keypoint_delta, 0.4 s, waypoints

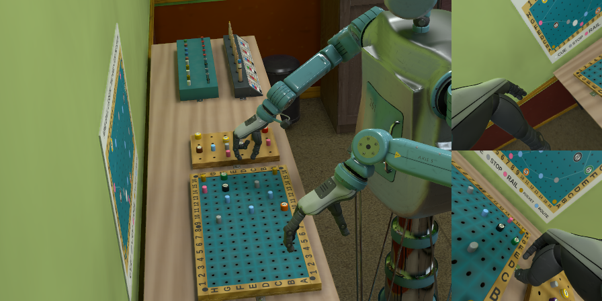R -8 1114 1852, -6 100 0, -99 -6 -8, 14, tips 15 27 124, 15 67 126, 6 43 74. L 127 861 1105, 0 100 0, 97 0 25, 96, tips 15 12 123, 21 -106 124, 4 -106 125. Base. Camera 1189, -3 51 86, 100 6 0

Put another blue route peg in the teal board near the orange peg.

R529508590497499501506500502t500500500i500499500m500500500 L500500500500500500500500500 B500500500
